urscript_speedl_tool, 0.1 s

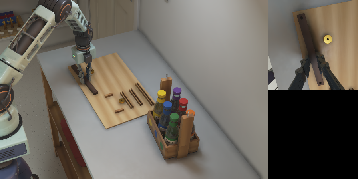R -199 1277 1452, -1 100 0, 84 1 54, 21. Base. Camera 1309, 2 68 73, 100 -3 0

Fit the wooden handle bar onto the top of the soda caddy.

speedl(in_tool([-0.009, -0.004, -0.058, 0.00, 0.00, 0.00]), a=5)
rq_move(255)
set_base([0.000, 0.000, 0.00])
